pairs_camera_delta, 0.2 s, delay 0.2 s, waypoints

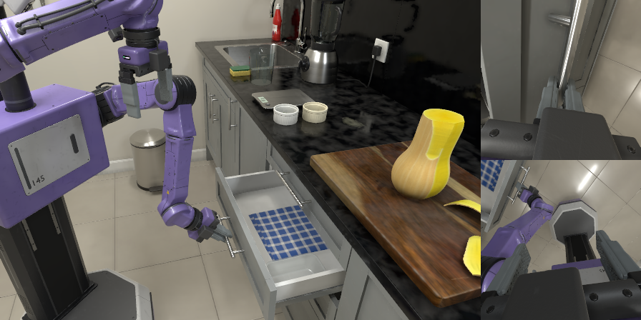R -191 -122 755, -1 85 52, -47 45 -76, 94. L -46 243 1135, 70 47 54, -65 73 22, 12. Camera 1454, 1 -86 -52

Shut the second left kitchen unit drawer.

R: position x=+2 y=+1 z=+0 rotation rx=+0.0 ry=+0.0 rz=+0.1 | L: position x=+105 y=-15 z=+28 rotation rx=-0.3 ry=-0.3 rz=-0.8 grip=-12
